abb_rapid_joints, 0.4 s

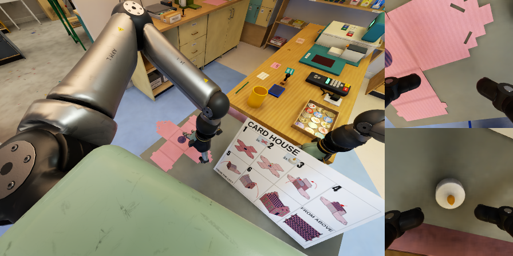R joints 101 43 -124 92 -61 10 40, 547 -288 47, -2 6 -100, -15 99 6, 50, tips 0 -34 130, 23 99 132, 0 33 132, -23 99 132. L joints 104 24 -119 130 -71 -1 -114, 355 138 84, -3 12 -99, -60 -80 -8, 57, tips 0 38 136, 23 -99 132, 0 -37 137, -23 -102 129. Torso joints 757. Base. Camera 118 33 652, 49 27 -83, 48 -88 0
T_ROB_R: MoveAbsJ [100.5,43.0,-124.4,92.3,-60.6,9.7,40.3], vmax, fine, tool0;
T_ROB_R: g_MoveTo 49.8;
T_ROB_R: Set_thumb [0.0,-34.4,130.5];
T_ROB_R: Set_index [23.0,99.3,132.1];
T_ROB_R: Set_middle [0.0,33.1,132.1];
T_ROB_R: Set_ring [-23.0,99.3,132.1];
T_ROB_L: MoveAbsJ [104.0,24.1,-118.6,130.3,-71.0,-1.5,-114.4], vmax, fine, tool0;
T_ROB_L: g_MoveTo 57.4;
T_ROB_L: Set_thumb [0.0,38.4,135.7];
T_ROB_L: Set_index [23.0,-99.4,132.0];
T_ROB_L: Set_middle [0.0,-36.7,137.2];
T_ROB_L: Set_ring [-23.0,-102.5,129.4];
Set_torso [756.6];
Set_base [0.0,0.0,0.0];

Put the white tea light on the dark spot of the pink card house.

T_ROB_R: MoveAbsJ [96.5,41.6,-124.5,90.0,-58.0,8.0,40.0], vmax, fine, tool0;
T_ROB_R: Set_thumb [0.0,-34.7,130.7];
T_ROB_R: Set_index [23.0,103.3,128.3];
T_ROB_R: Set_middle [0.0,33.1,132.2];
T_ROB_R: Set_ring [-23.0,103.3,128.3];
T_ROB_L: g_MoveTo 57.8;
T_ROB_L: Set_thumb [0.0,38.8,136.3];
T_ROB_L: Set_index [23.0,-102.8,128.7];
T_ROB_L: Set_middle [0.0,-36.9,137.7];
T_ROB_L: Set_ring [-23.0,-102.4,129.4];
Set_base [-0.1,0.2,0.0];
